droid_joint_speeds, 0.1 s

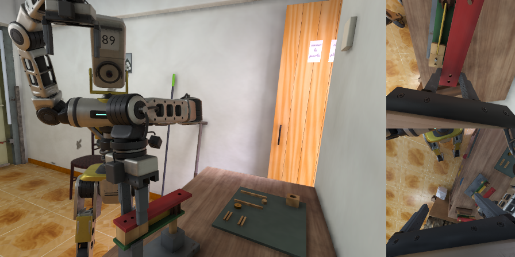R joints 156 3 -114 55 154 -115 52, 341 -25 1410, 0 0 -100, 0 100 0, 110. L joints 99 20 -95 56 93 -92 -12, 592 166 1066, 7 6 -100, 74 66 9, 43. Torso joints 458. Base. Camera 989 213 1311, -97 16 -17, 16 99 5

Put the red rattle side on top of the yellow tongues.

[0.00, 0.00, 0.00, 0.00, 0.00, 0.00, 0.00, 0.00, 0.01, 0.10, 0.01, 0.23, 0.00, 0.00, 0.13, 0.70, 0.000, 0.000, 0.000, 0.00]
